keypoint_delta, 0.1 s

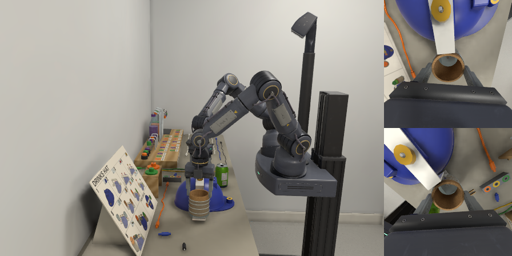R 48 536 1520, 0 100 0, -84 0 54, 77. L 39 537 1223, 0 100 -1, 98 -1 -21, 77. Base. Camera 648, 0 22 98, 100 -2 0

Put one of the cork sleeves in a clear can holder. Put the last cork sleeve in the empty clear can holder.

R500501500494501504507501496 L500502500492500502507500498 B500500500
